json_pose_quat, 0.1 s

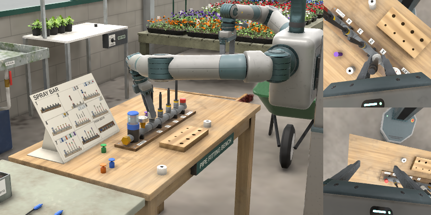R 440 -282 268, 0 0 -100, 0 100 0, 128. L 651 139 97, -20 -21 -96, -73 69 0, 37. Base. Camera -355 2110 842, 41 -86 -31, -90 -44 0
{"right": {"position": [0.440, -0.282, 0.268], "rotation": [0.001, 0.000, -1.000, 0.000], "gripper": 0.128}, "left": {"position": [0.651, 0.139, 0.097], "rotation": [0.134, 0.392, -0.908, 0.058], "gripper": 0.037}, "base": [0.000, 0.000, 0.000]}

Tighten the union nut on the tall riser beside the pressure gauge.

{"left": {"position": [0.651, 0.137, 0.095], "rotation": [0.145, 0.111, -0.983, 0.016], "gripper": 0.000}}
